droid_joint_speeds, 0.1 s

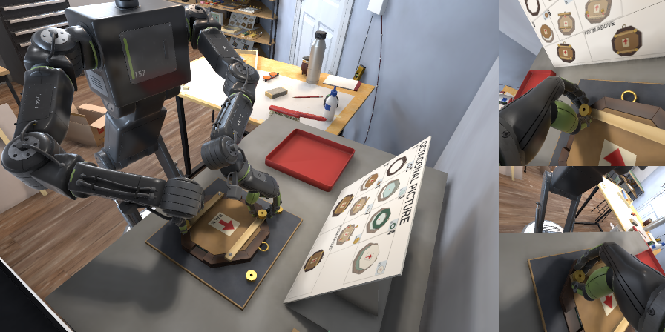R joints 66 36 -72 71 106 -100 -108, 458 -202 52, 0 0 -100, -78 62 0, 21, tips 16 28 124, 25 64 126, 6 64 125, -10 42 56, -22 42 50. L joints 74 -13 -87 47 39 -98 111, 577 -40 52, 0 0 -100, -62 -79 0, 21, tips 15 -28 125, 24 -65 126, 6 -64 126, -10 -43 56, -22 -42 51. Torso joints 462. Base. Camera 876 -457 632, -50 59 -64, 75 67 4

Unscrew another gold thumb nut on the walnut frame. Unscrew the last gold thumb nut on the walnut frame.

[-0.10, 0.65, -0.05, 0.68, 0.33, 1.18, 1.52, 0.72, -0.002, 0.010, -0.002, 0.000, 0.000, 0.000, 0.000, 0.000, 0.000, 0.000, 0.000, 0.000, 0.000, 0.000, 0.000, 0.08, 0.78, -0.18, 1.38, -0.05, 0.59, -0.95, 0.69, 0.000, 0.000, 0.000, 0.000, 0.000, 0.000, 0.000, 0.000, 0.000, 0.000, -0.010, 0.020, 0.000, 0.000, 0.000, -0.015, 0.000, 0.000, 0.00]
